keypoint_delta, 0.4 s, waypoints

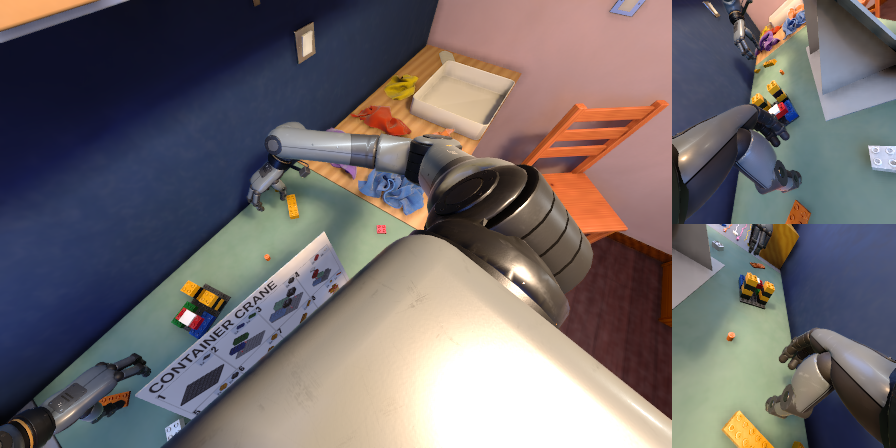R -203 617 448, -1 100 0, -89 -1 -45, 56, tips 17 11 124, 27 83 125, 6 83 125, -13 40 66. L -455 643 -39, 0 100 0, -39 0 -92, 50, tips 17 -13 124, 27 -80 125, 6 -80 124, -13 -40 66. Base. Camera 737, 0 86 51, 100 0 0

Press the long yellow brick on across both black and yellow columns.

R541536555504500489494500514t500500500i500500500m500500500r500501499 L500500500t500500500i500500500m500500500r500500500 B500500500
